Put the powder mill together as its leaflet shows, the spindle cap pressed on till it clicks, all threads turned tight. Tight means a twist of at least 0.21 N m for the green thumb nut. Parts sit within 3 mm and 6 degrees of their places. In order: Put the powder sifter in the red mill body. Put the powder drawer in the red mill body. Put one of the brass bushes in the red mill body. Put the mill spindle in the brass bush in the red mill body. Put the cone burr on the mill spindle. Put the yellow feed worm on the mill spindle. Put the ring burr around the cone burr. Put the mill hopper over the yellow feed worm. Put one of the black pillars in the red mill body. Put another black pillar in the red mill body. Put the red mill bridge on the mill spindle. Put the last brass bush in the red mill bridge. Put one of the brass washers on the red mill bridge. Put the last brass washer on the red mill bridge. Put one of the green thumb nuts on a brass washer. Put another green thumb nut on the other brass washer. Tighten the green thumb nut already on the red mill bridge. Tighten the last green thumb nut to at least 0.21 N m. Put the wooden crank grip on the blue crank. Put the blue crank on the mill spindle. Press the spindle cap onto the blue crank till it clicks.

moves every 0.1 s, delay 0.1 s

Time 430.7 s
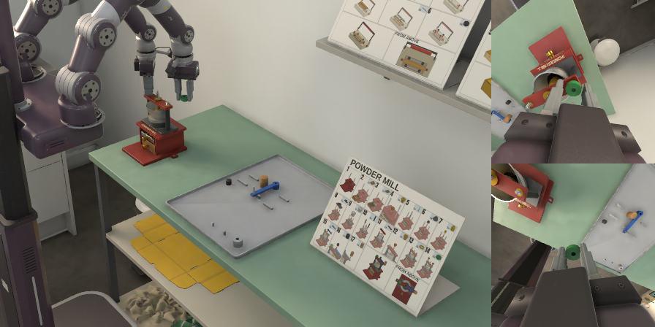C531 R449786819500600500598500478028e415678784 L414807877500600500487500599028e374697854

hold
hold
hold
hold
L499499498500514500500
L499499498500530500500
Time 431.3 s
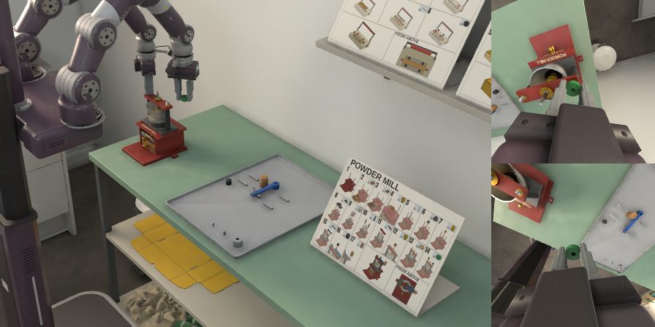C531 R449786819500600500598500478028e415678784 L414807877500600500488500599027e374697854

L499499498500544500500
L499499498500553500500
L499499498500557500500
L499499498500557500500
L500499498500558500500
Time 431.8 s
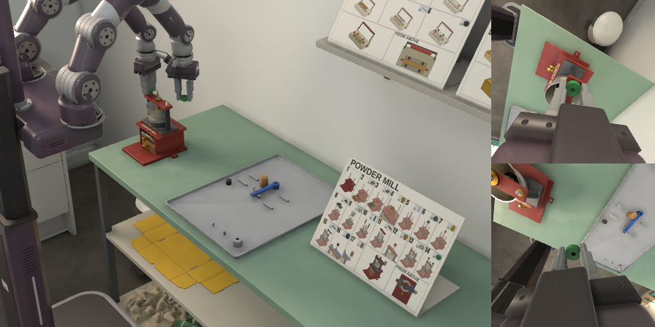C531 R449786819500600500598500478028e415678784 L414807877499600500573500568027e374697854

L500499498500558500500
L500499498500557499500
L500499498499558500500
L499499498499558500500
L499499498499557500500
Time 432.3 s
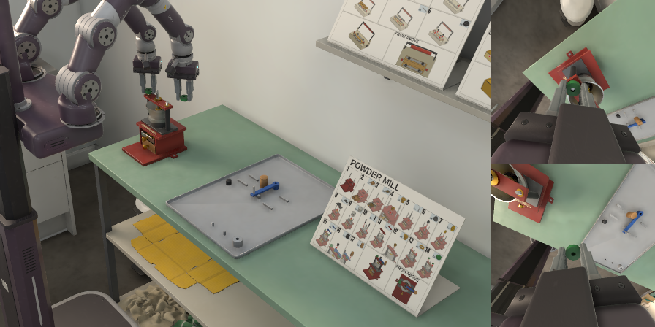C531 R449786819500600500598500478028e415678784 L414807877500600501595500469027e374697854

L499499498500557500500
L499499498500558500500
L499499498499557500500
L499499498499558500500
Re501502501 L499499498500557500500e504499502
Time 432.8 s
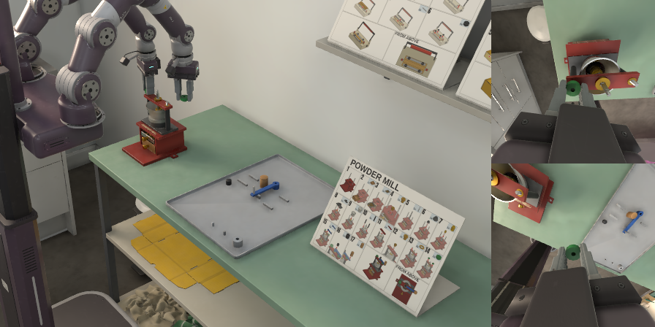C531 R449786819500600500598500478028e415678784 L414807877500600500519500402027e374697854

L499499498500558500500
L499499498499558500500
L499499498499557500500
L499499498499557500500
L499499498499558500500
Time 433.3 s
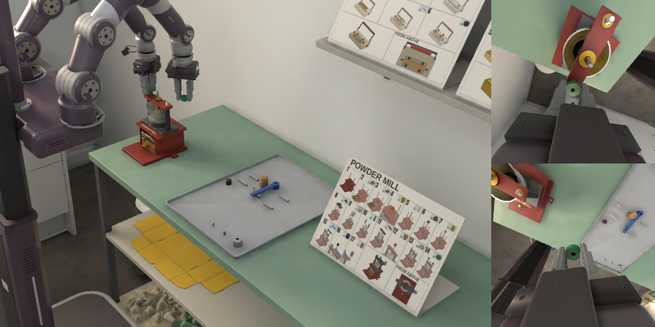C531 R449786819500600500598500478028e415678784 L414807877500600501431501428027e375696854

L499499498499557500500
L499499498499557500500
L499499498499558501500
L499499498500556501500
L499499498500549500500
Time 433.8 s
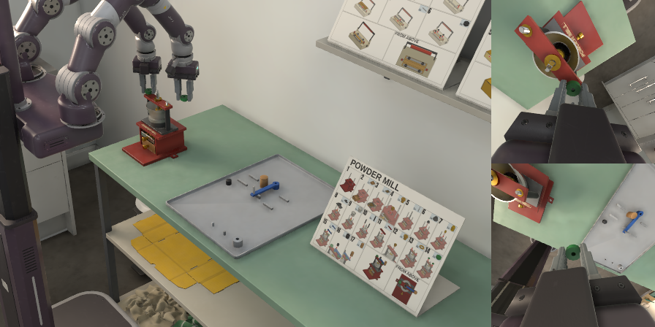C531 R449786819500600500598500478028e415679784 L414807877500600500403500525027e375696854

L499499498500537500500
L499499498500521500500
hold
hold
hold
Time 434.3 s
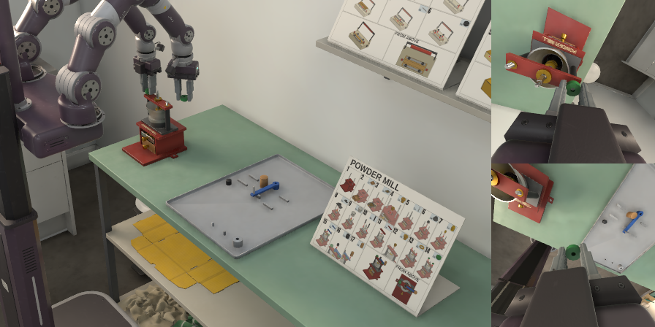C531 R449786819500600500598500478028e415678784 L414807877500600501424500565027e375696854

L499499498499500500511
hold
hold
L499499499500499500500
L499500500500492500500
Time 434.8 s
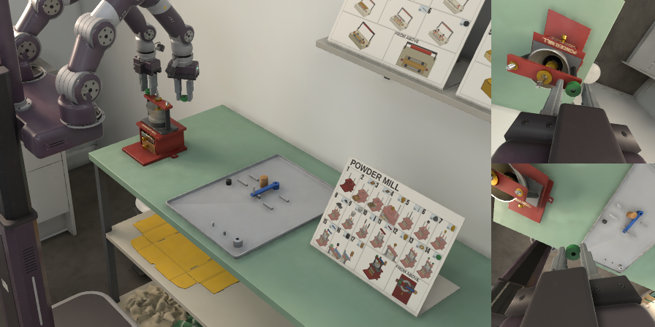C531 R449786818500600500598500478028e415679784 L414807876500600500424500565038e375696854

L500500500500478500500
L500500499500464500500
L499500499501452500500
L499499499501445500500
L499499499500443500500
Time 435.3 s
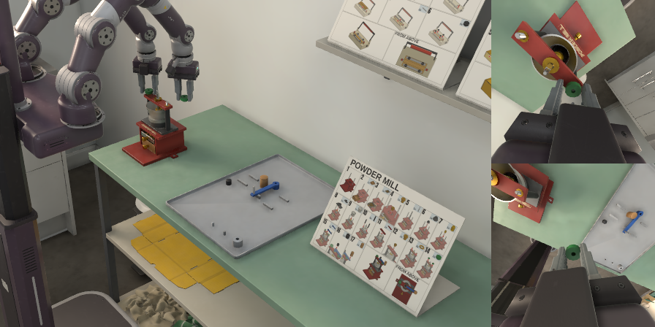C531 R449786819500600500598500478028e415679784 L414807876500600500400500501038e375696854

L499499499500443500500
L499499500500442501500
L499499500500443501500
L499499500500442500500
L499499499500442500500
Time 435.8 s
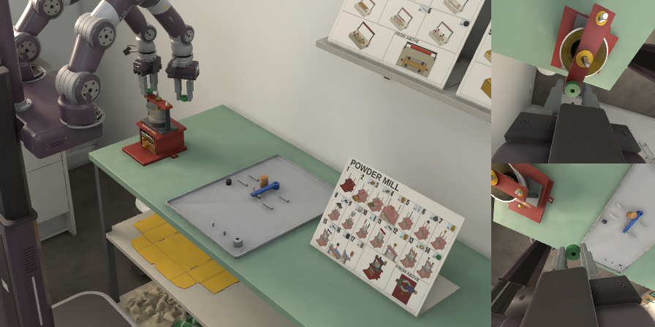C531 R449786819500600500598500478028e415679784 L414807876499600500441500419038e375697854

L499499499501443500500
L499499499501443500500
L499499499500442500500
L500499499500442500500
L500499500500443500500
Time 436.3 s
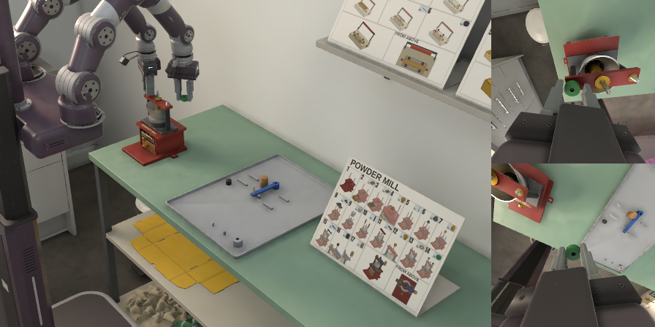C531 R449786819500600500598500478028e415679784 L414807876500600500542500409038e375696854

L499499500500442500500
L499499499500443500500
L499499499501442500500
L499499499501442500500
L499499499500443500500
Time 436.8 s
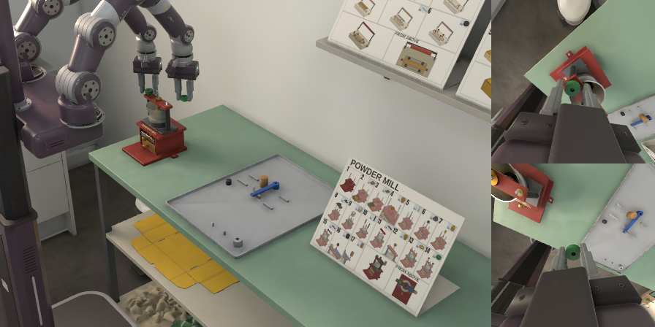C531 R449786819500600500598500478028e415679784 L414807876500600500600500504038e375697854

L499499499500443500500
L499499500500443500500
L499499500501442500500
L499499499501443500500
L499499499501442500500
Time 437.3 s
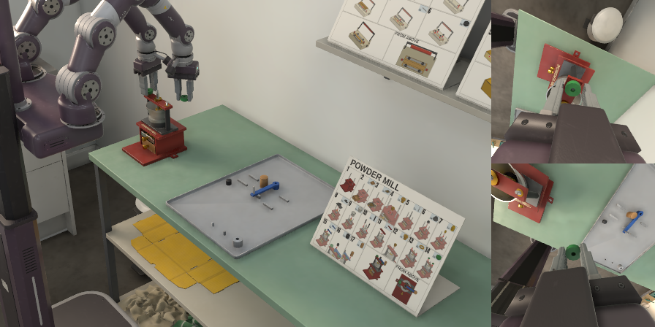C531 R449786819500600500598500478028e415679784 L414807876500600500546500589038e375697854

L499499499500447500500
L499499499500457500500
L499500499500471500462
L499499499501487500500
hold
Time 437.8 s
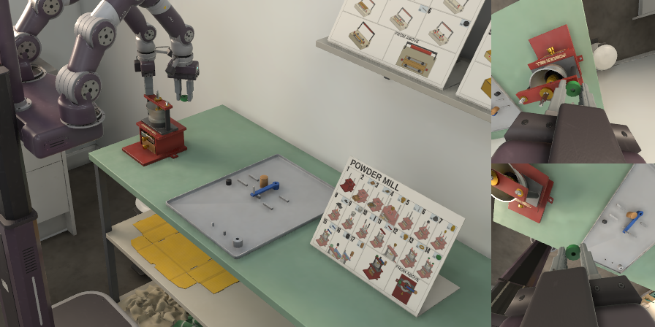C531 R449786819500600500598500478028e415679784 L414807877500600500481500598028e375697854

L499499498500500500500
hold
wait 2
L500499498500515500500
L500499498500531500500
L500499498500545500500
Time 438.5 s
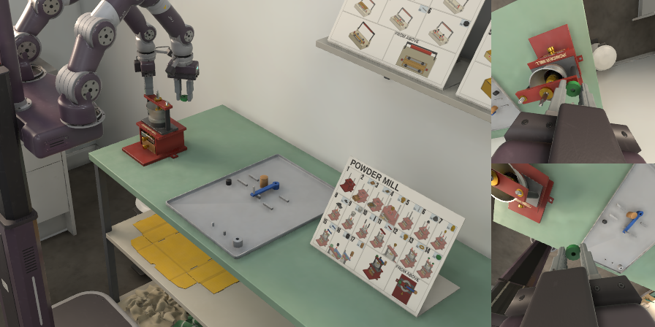C531 R449786819500600500598500478028e415678784 L414807877500600500494500600028e375697854

L500499498500553500500
L500499498499557500500
L500499498499559500500
L499499498499559500500
L499499498499559500500
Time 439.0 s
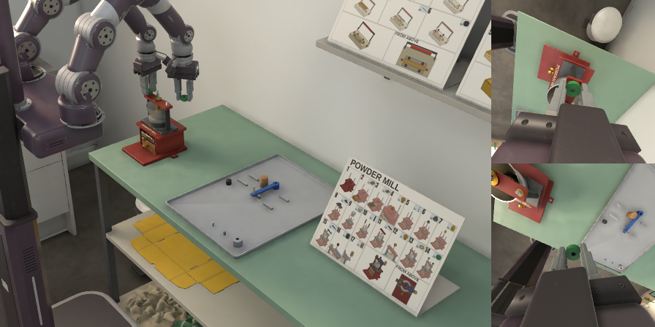C531 R449786819500600500598500478028e415679784 L414807876500600500579500561027e375697854

L499499499499559500500
L499499499499558500500
L500499499499558500500
L500499499499558500500
L500499499499558500500
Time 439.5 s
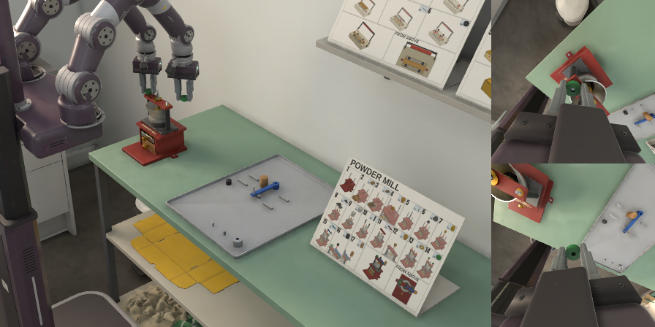C531 R449786819500600500598500478028e415679784 L414808876500600500591500459027e375697854

L500499499500558500500
L500499499500557500500
L500499499500558500500
L500499498500558500500
L500499498499558500500
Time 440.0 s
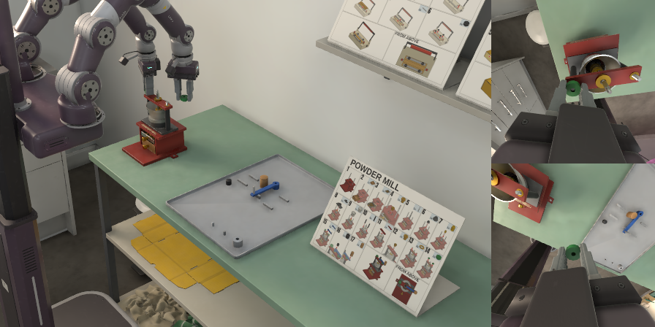C531 R449786819500600500598500478028e415679784 L414808877500600500519500402027e375697854

L500499498499558500500
L500499498499558500500
L500499498499557500500
L500499498499558500500
L500499498499557500500
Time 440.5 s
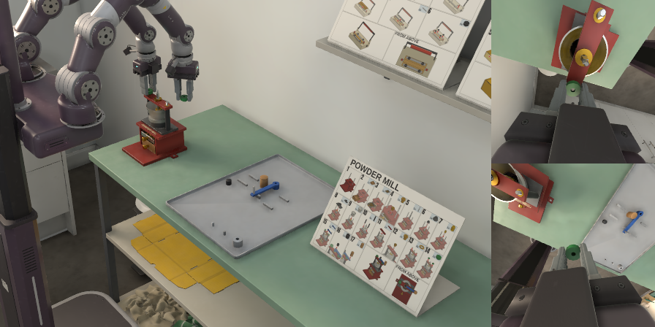C531 R449786819500600500598500478028e415679784 L414808877500600501417500445027e375697854

L500499497499558500500
L500499497499558500500
L500499497499556500500
L499499497499548501500
L499499498499537501500
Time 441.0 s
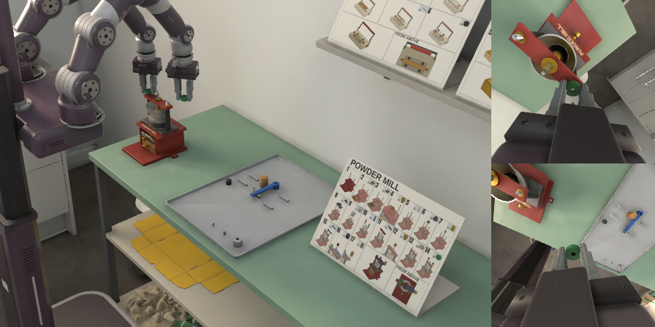C531 R449786819500600500598500478028e415679784 L414808877500600501407500536027e375697854

L499499498499521501500
hold
hold
hold
L499499498500500501511
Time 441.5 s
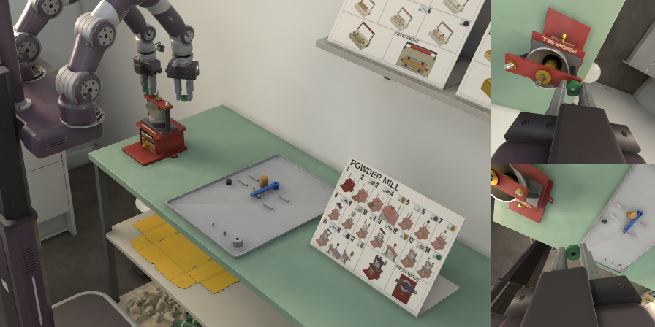C531 R449786819500600500598500478028e415678784 L414808877500600500425500566027e375697854

hold
hold
hold
L499499500500492500500
L500500500500479500500
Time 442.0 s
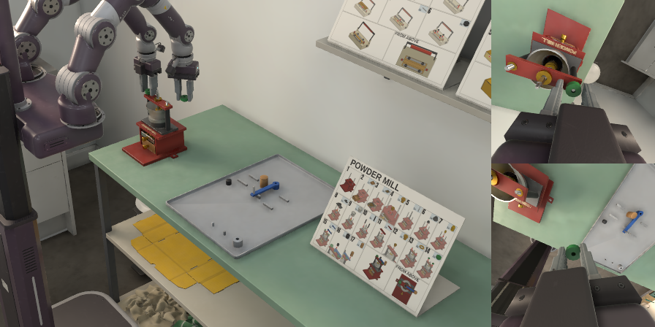C531 R449786818500600500598500478028e415679784 L414808876500600500424499565038e375697854

L500500500500465500500
L499499499500453500500
L499499499500447500500
L499499499501445500500
L499499500501444500500
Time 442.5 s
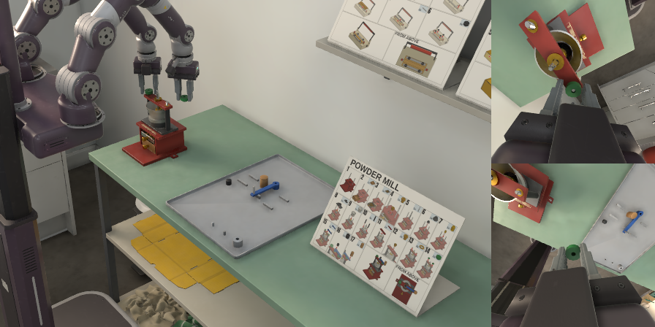C531 R449786819500600500598500478028e415679784 L414808876500600500400500494038e375697854

L499499499500443500500
L499499499500443500500
L499499499500444500500
L499499500500444500500
L499499500500444500500
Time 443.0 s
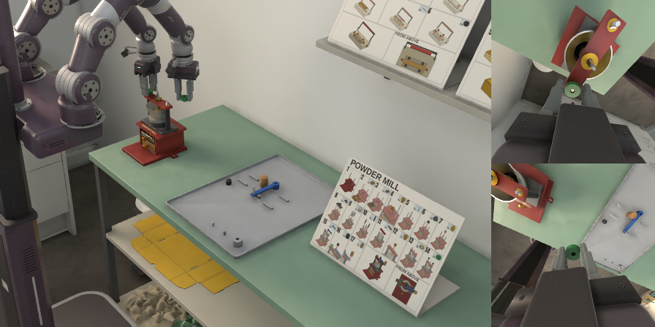C531 R449786819500600500598500478028e415679784 L414808876500600500454500411038e375697854

L499499499500444501500
L499499499500445501500
L500499499501445500500
L499499499501444500500
L499499499500444500500
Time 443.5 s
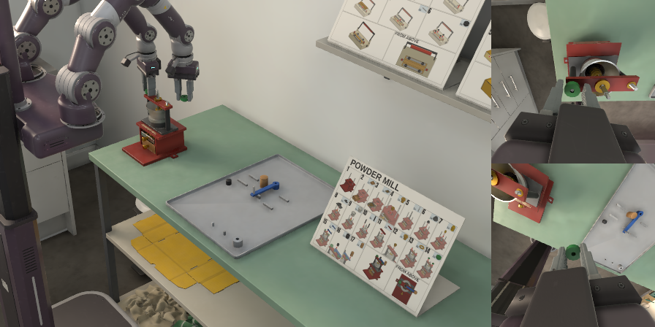C531 R449786819500600500598500478028e415679784 L414808876500600500554501416038e375697854

L499499500500444500500
L499499500500443500500
L499499499500445500500
L499499499501444500500
L499499499501444500500
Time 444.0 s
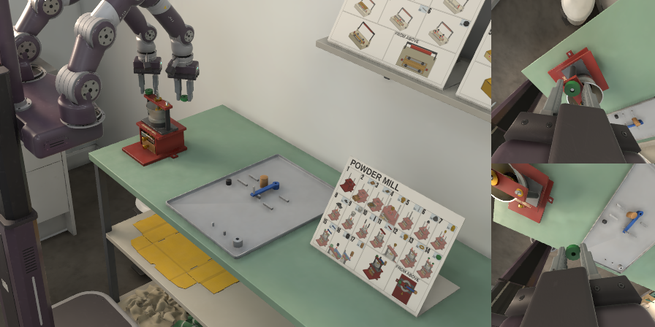C531 R449786819500600500598500478028e415679784 L414808876499600500600501502038e375697854

L499499499500444500500
L499499499500444500500
L499500499501444500500
L499500499501444500500
L499499499500448500500
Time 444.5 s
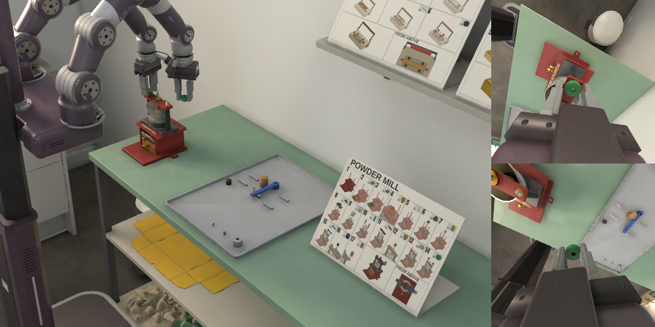C531 R449786819500600500598500478028e415679784 L414808876499600500548500588038e375697854

L499499500500458500500
L499499500501472500462
L499499499501487500500
hold
hold
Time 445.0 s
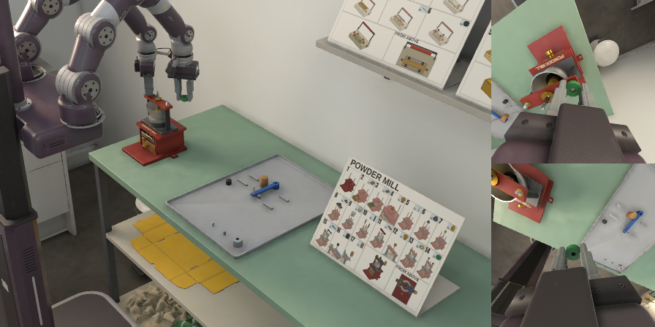C531 R449786819500600500598500478028e415679784 L414808877499600500496500600027e375697854

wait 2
L499499499500514500500
L499499499500529499500
L499499499500542499500
L499499499500550500500
L499499499500555500500
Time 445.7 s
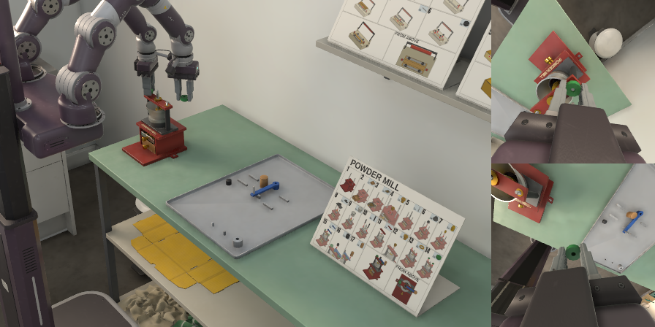C531 R449786819500600500598500478028e415678784 L414808876500600500532500595027e375697854

L499499499499556500500
L499499499499556500500
L499499500499555500500
L500499500499555500500
L500499500499555500500
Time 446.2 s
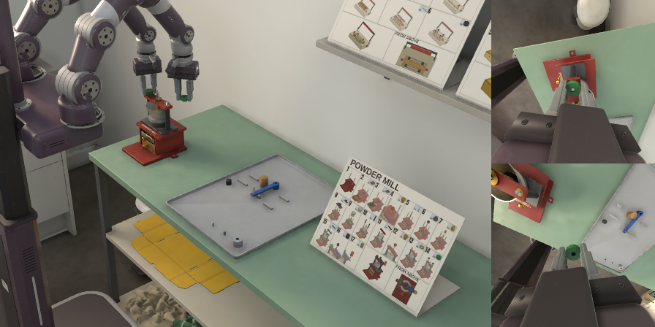C531 R449786819500600500598500478028e415679784 L414808876500600501598500522027e375697854

L500499500500555500500
L500499500500556500500
L500499500499556500500
Re500502500 L500499500499556500500e503498503
L501499500499556499500
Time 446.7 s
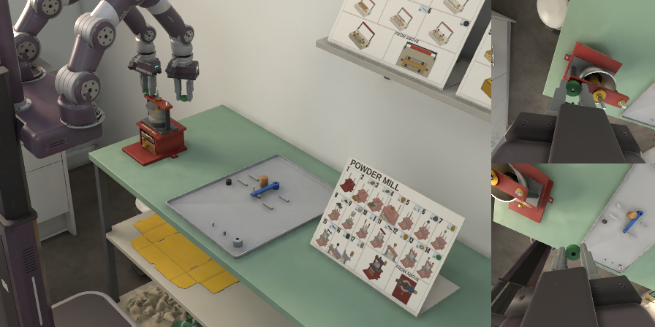C531 R449786819500600500598500478028e415679784 L414808876500600500562500422027e375697854

L501499500499556499500
L501499499499556499500
L501499499499555500500
L501499499499555500500
L501499499499556500500
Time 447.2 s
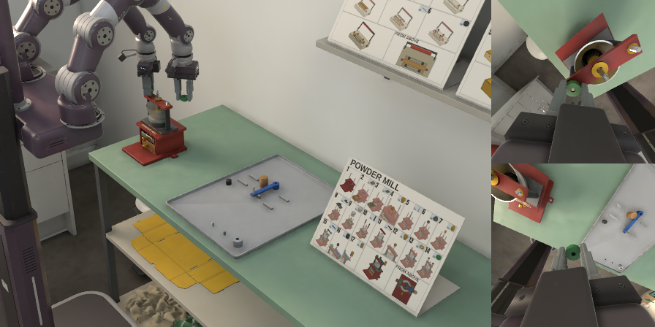C531 R449786819500600500598500478028e415679784 L413808877500600501465500406027e375697854

L501499499499556500500
L501499499499554500500
L501499498499546500500
L501499498499536500500
L500499498499520500500
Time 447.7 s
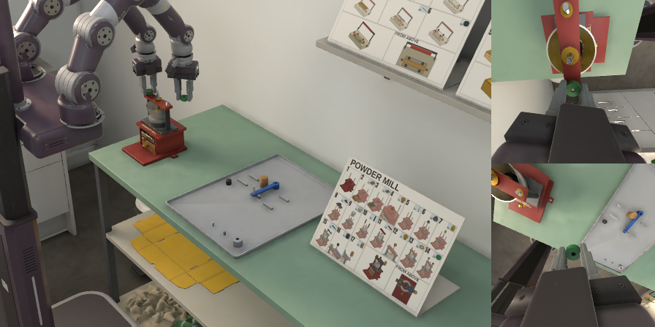C531 R449786819500600500598500478028e415679784 L414808877500600500406500466027e375697854

hold
L500499498500501500500
hold
hold
L500499498499504500500
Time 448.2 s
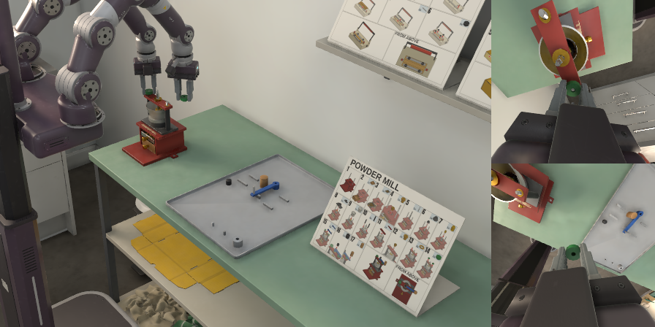C531 R449786819500600500598500478028e415679784 L414808877500600500401500484027e375697854

L500499498499508500500
L500499498500512500500
L500499498500515500500
L500499498500516500500
L500499498500516500500
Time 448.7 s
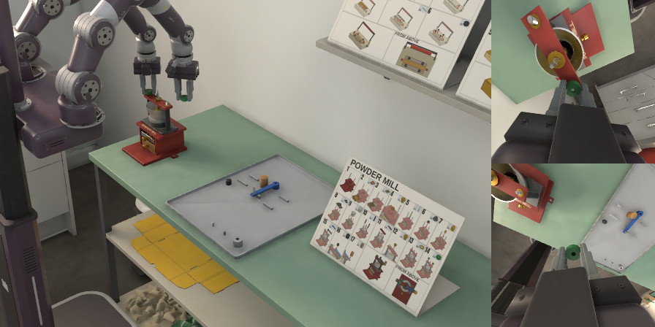C531 R449786819500600500598500478028e415679784 L414808877500600500400500504027e375697854

L500499498500517500500
L500499498499517500500
L500499498499514500500
L500499498500511500500
L500499498500506500500
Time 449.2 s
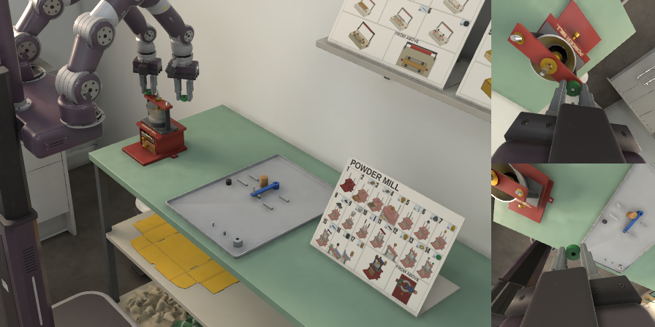C531 R449786819500600500598500478028e415679784 L414808877500600500405500530027e375697854

hold
L500499498500501500500
hold
hold
L500499498500503500500
L500499498500506500500
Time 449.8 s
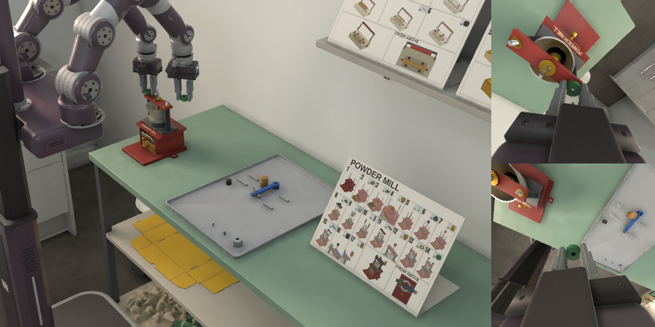C531 R449786819500600500598500478028e415679784 L414808877500600500407500536027e375697854

L500499498500510500500
L500499498500511500500
L500499498500510500500
L500499498500509500500
hold
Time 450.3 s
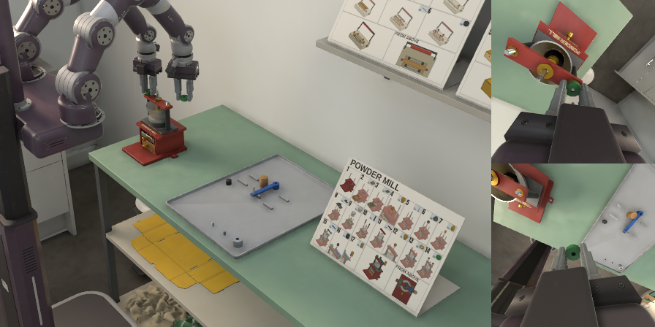C531 R449786819500600500598500478028e415679784 L414808877500600500413500550027e375697854

hold
hold
L500499498499501500511
hold
hold
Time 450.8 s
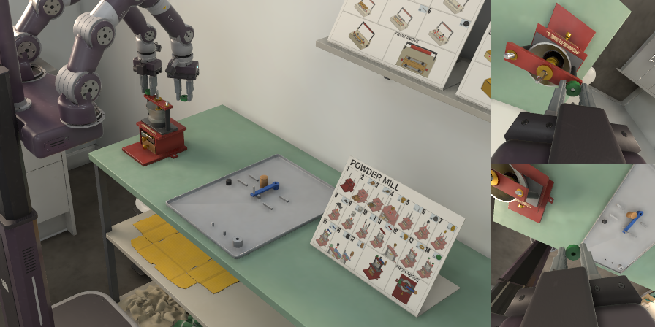C531 R449786819500600500598500478028e415679784 L414808877500600500415500553038e375697854

hold
L499496500
L499490500
R497500502500499500500 L494483499500497500500
R494502507500496500500 L484477497499492501500
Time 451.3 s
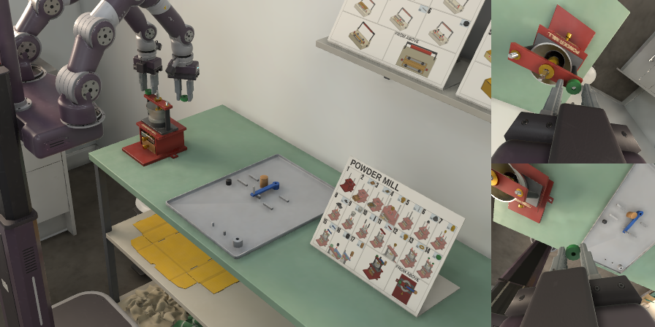C531 R449786819500600500598500478028e415679784 L414806877500600499415500553038e375696854

R490506517500491500500 L472476494498484501500
R484511528500487500500 L460480492497477501500
R480515536501483500500 L453483492496474502500
R477517541501480500500 L451484492496473502500
R476517544501479499500 L452484491495473501500
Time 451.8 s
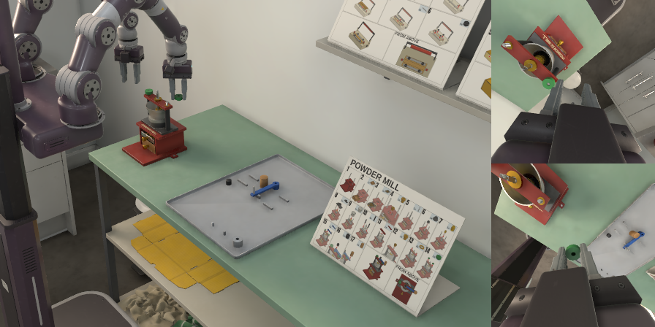C531 R443792832500600500600500500028e414684792 L396795874500600495402501520038e363684852

R476517545501479499500 L453484491495472501500
R478516540501481500500 L458486492496475501500
R481514533501483500500 L465488492497479501500
R486511525502487500500 L473491493497485501500
R492506517502491500500 L482494495498490501500
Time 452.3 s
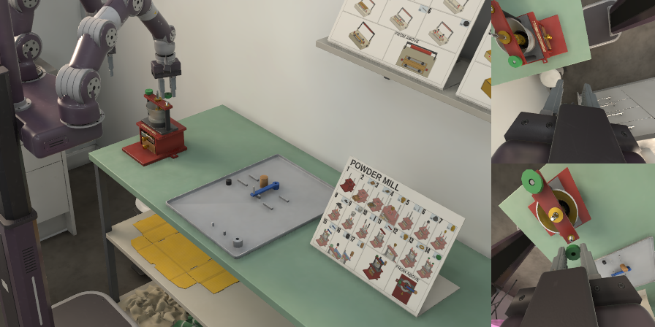C531 R431801854500600499593500536028e408697808 L373788871504599488403501474038e345673849

R496503509501495500500 L490496496499494501500
R498501503
hold
hold
hold
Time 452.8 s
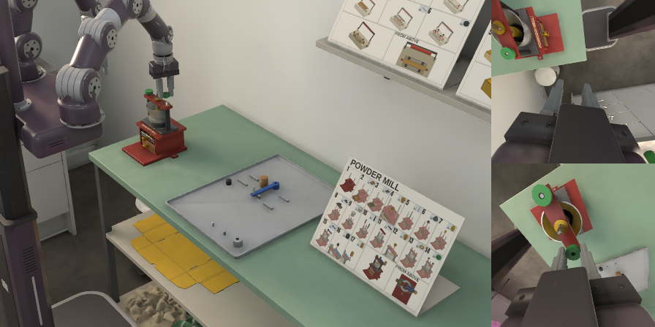C531 R430802857500600500592500540028e407699809 L371787870504599487405500469038e343672848

hold
hold
L500500499
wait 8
R500499498
R501500496
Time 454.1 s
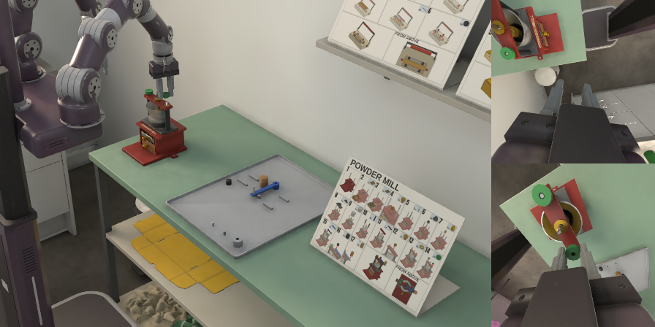C531 R430802857500600500592500540028e407699809 L371787870504599487405500469038e343672849

R501501495
R501502495
R501502495
R501502495
R501502495
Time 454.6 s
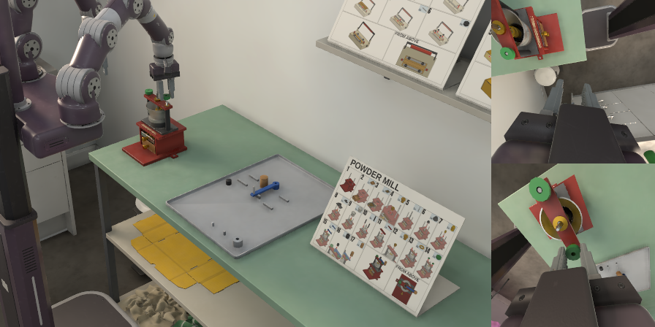C531 R431803855500600500592500540028e408699809 L371787870504599487405500469038e343672849

R501502495499500500500
R501502496
R500503497
R500503498
R499504499
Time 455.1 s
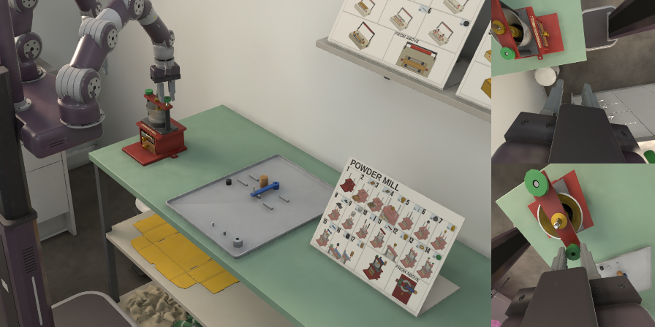C531 R431805854500600499592500540028e409699809 L371787870504599487405500469038e343672849

R500504499
R500504499
R500502498
R500501498
hold
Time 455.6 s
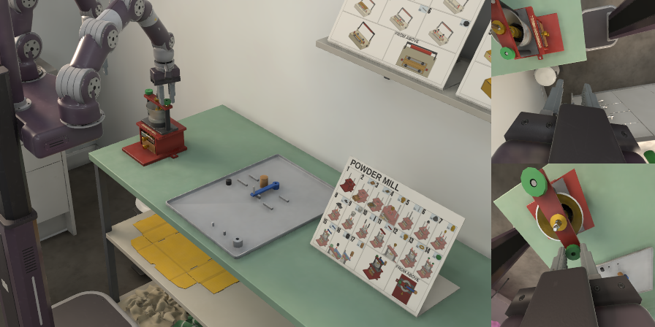C531 R431807854500600499592500540028e409701810 L371787870504599487405500469038e343672849

hold
R500500498500513500500
R500500498500528500500
R500500498501541501500
R500500498501549501500
R500500498500552501500
